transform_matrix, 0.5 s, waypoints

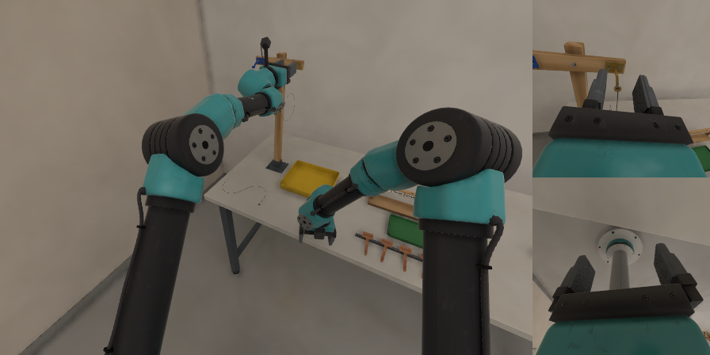R 552 -118 62, 0 0 -100, 0 -100 0, 94. L 924 25 544, 84 -52 14, -53 -85 -3, 42. Head 6 39. Camera 55 9 732, 77 8 -63, 11 -99 0
right matrix: 1.000 0.000 -0.001 0.552 0.000 -1.000 0.001 -0.118 -0.001 -0.001 -1.000 0.062; gripper: 0.094
left matrix: -0.131 -0.526 0.840 0.924 0.051 -0.850 -0.524 0.025 0.990 -0.026 0.139 0.544; gripper: 0.042
head: 0.106 0.681

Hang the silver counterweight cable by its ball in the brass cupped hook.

right matrix: 1.000 0.000 0.000 0.552 0.000 -1.000 0.000 -0.118 0.000 0.000 -1.000 0.062
left matrix: -0.123 -0.606 0.786 0.859 0.062 -0.795 -0.603 0.054 0.990 -0.025 0.136 0.522; gripper: 0.050
